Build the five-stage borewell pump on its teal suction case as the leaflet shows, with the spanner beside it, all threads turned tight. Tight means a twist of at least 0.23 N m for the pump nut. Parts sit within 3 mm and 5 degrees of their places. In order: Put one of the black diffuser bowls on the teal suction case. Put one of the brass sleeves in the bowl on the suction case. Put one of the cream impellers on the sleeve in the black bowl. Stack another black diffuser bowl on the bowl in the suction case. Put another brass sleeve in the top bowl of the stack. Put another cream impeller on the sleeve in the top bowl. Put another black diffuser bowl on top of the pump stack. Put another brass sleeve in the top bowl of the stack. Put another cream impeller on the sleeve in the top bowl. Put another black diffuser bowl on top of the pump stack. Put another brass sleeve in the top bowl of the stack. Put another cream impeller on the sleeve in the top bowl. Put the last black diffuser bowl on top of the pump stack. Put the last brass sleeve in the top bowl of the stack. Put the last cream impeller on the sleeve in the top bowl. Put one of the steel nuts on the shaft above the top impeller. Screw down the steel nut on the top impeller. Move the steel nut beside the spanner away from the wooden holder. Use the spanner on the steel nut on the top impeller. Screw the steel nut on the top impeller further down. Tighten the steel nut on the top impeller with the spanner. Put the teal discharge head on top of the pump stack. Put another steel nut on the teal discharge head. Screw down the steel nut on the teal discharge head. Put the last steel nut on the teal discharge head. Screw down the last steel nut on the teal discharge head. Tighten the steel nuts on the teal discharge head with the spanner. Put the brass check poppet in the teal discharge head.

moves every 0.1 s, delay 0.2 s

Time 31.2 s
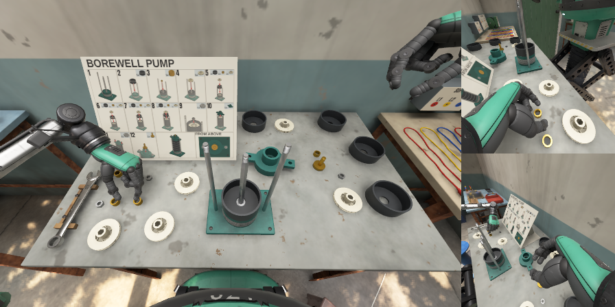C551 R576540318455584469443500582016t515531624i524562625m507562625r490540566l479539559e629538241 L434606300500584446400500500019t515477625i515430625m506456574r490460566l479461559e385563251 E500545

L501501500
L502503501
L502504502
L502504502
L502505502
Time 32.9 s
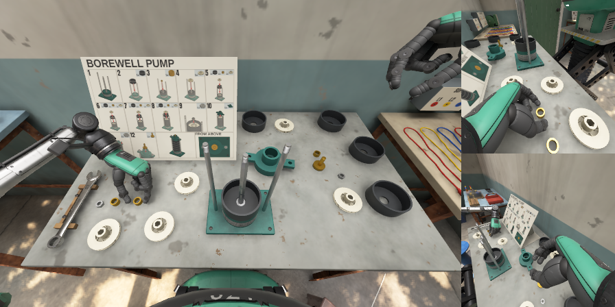C551 R575540318455584469443500582016t515531624i524562625m507562625r490540566l479539559e629538241 L438613301500584445400500500019t515477625i515430625m506456574r490460566l479461559e387567253 E500545

L499499499
hold
hold
L500500500
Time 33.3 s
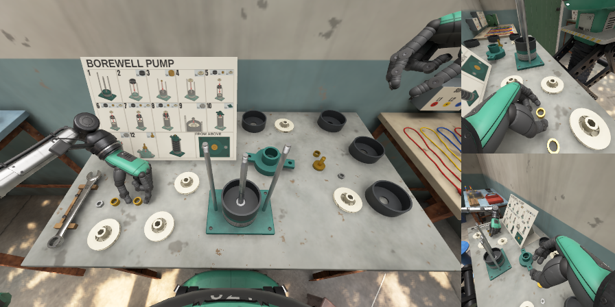C551 R575540318455584469443500582016t515531624i524562625m507562625r490540566l479539559e629538241 L438613301500584445400500500019t515477624i515430625m506456574r490460566l479461559e387567253 E500545

hold
Lt500497500i500502500
Lt500494500i500505500
Lt500494500i500505500
Lt500494500i500505500
Lt499495500i500506500
Lt499495500i500506500
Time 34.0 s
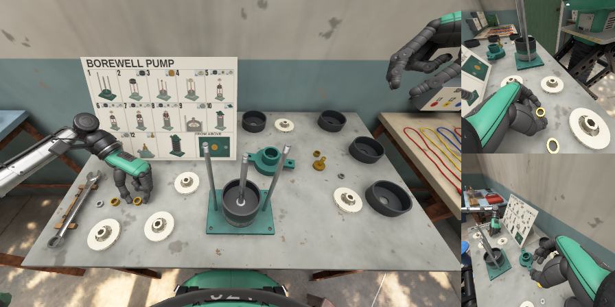C551 R575540318455584469443500582016t515531624i524562625m507562625r490540566l479539559e629538241 L438613301500584446400500500012t516472625i515434626m506457574r490460566l479461559e387567253 E500545

Lt499497500i500502500
Lt500493498i501506498m500500499r500500499
Lt501486495i502513495m500500497r500500497l500500497
Lt501485495i502515495
